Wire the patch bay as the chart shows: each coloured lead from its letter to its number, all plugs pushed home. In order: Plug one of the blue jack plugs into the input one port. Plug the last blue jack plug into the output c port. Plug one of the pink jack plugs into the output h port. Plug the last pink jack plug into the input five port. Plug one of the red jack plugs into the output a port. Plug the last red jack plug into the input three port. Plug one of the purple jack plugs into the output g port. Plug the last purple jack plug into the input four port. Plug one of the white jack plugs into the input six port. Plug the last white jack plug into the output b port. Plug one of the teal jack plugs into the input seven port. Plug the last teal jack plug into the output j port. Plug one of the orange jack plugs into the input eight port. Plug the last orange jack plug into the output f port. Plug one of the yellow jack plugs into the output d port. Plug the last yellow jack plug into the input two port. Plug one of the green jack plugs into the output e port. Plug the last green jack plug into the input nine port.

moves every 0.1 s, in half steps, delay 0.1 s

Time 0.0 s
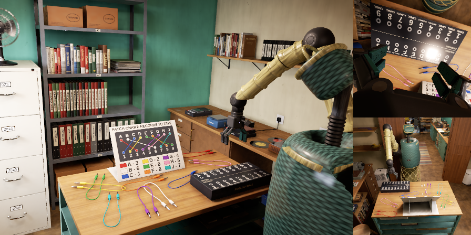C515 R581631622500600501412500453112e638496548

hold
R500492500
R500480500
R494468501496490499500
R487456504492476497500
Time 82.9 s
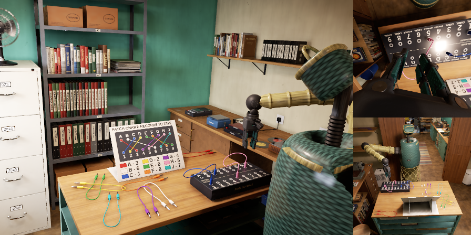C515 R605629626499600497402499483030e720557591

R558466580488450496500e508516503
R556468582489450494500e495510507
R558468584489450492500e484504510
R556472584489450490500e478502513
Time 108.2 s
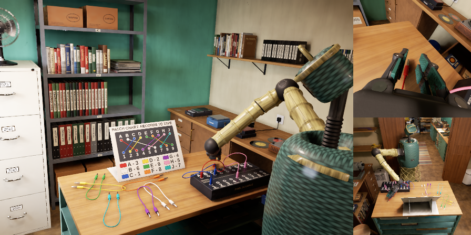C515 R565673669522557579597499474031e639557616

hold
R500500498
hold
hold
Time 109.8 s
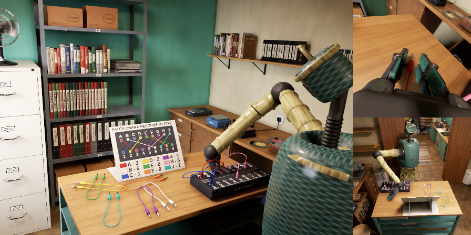C515 R565681669521557579597500475030e636561617

hold
hold
hold
hold
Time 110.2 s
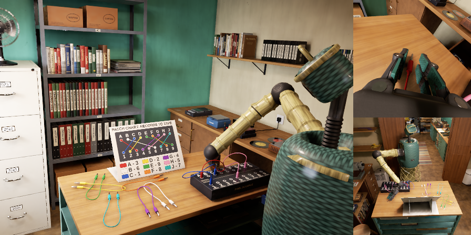C515 R565681669520557579597500475030e636560617

hold
R500500500500500500469
hold
hold
hold
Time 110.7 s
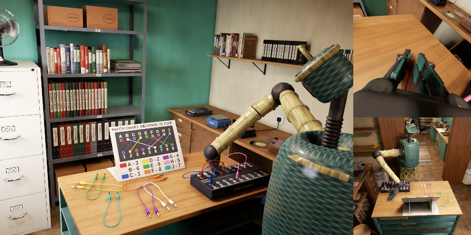C515 R565681669520557579597500475013e637560617

hold
hold
R500488498
R500474498
R498454498
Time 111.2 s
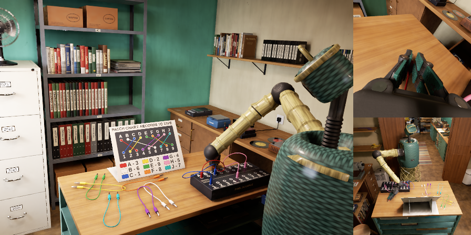C515 R565679669520557579597500475012e637559617

R498434498498502500500e526462486
R501412494e539454482
R501394492496502501500e546448477
R500386486491504503500e549444471
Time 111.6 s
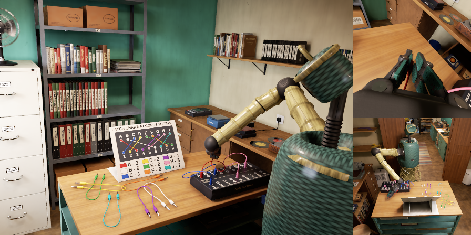C515 R565663668521559578597500475012e646549613

R499384480487508504500e551446470
R501390468481512505500e553456472
R503400456472516508500e552466476
R505422442461522514500e553482484
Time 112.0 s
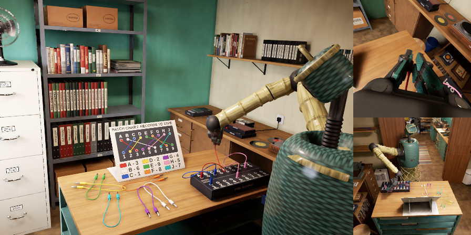C515 R565638663523568569595501468012e658539607

R505444432454526519500e554498492
R507468428454528521500e555514500
R507484426454528523500e556528507
R508496422453528527500
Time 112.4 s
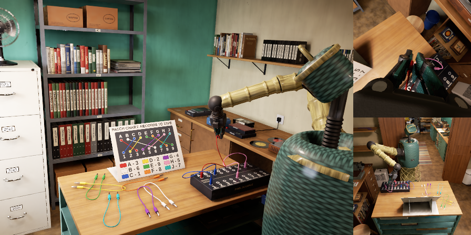C515 R567627648521589539587501451012e670541606

R508504422455526529500
R508506420457526532500
R509508418458528534500
R509512416460528536500e594584505
